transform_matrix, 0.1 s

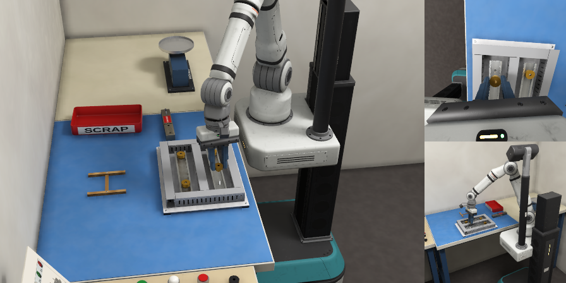R 305 395 935, -2 12 -99, 99 15 0, 24. Base. Camera 529 1731 1959, -12 -81 -57, -99 15 0
matrix: -0.145 0.989 -0.017 0.305 0.981 0.146 0.125 0.395 0.126 0.002 -0.992 0.935; gripper: 0.024
base: 0.000 0.000 0.000

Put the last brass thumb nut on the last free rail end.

matrix: -0.156 0.988 -0.019 0.303 0.978 0.157 0.136 0.404 0.137 0.002 -0.991 0.919; gripper: 0.000
